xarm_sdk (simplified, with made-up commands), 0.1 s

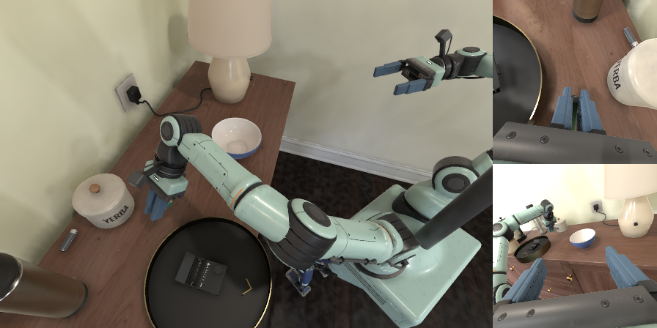R 248 -87 261, 40 90 -20, 90 -42 -12, 94. L 315 615 86, -14 52 -84, 98 22 -3, 14. Camera 6 601 626, 46 -38 -80, -56 -82 7
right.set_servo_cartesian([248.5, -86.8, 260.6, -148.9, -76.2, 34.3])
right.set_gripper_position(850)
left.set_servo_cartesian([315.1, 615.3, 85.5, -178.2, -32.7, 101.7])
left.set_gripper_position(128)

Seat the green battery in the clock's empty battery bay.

right.set_servo_cartesian([248.5, -87.1, 260.7, -148.9, -76.2, 34.3])
left.set_servo_cartesian([306.3, 613.0, 89.8, -177.2, -29.9, 89.2])
left.set_gripper_position(73)
